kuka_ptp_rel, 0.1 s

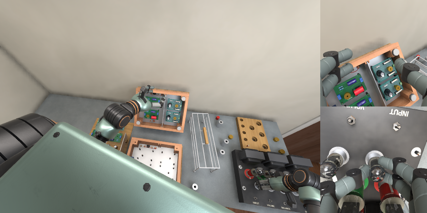R joints -5 32 86 35 -83 -120, 380 -421 907, -2 5 -100, -46 89 6, 9, tips 0 -12 143, 12 14 145, -12 15 146. L joints -26 16 140 14 -44 85, 469 221 1193, 91 -20 -38, -25 -96 -10, 59, tips 0 39 146, 12 -37 147, -12 -37 147. Torso joints 931. Base. Camera 112 33 1681, 51 24 -83, 43 -90 0

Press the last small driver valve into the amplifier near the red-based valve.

R: PTP_REL {A1 -0.19, A2 0.25, A3 0.69, A4 0.19, A5 -0.36, A6 0.38}
R: GRIP(9.8)
R: SET_thumb({thumb_x 0.0, thumb_y -6.5, thumb_z 2.5})
R: SET_index({index_x 0.0, index_y 5.1, index_z 1.5})
R: SET_middle({middle_x 0.0, middle_y 5.7, middle_z 1.6})
L: PTP_REL {A1 -0.15, A2 0.30, A3 0.05, A4 -0.06, A5 0.18, A6 0.33}
L: GRIP(59.5)
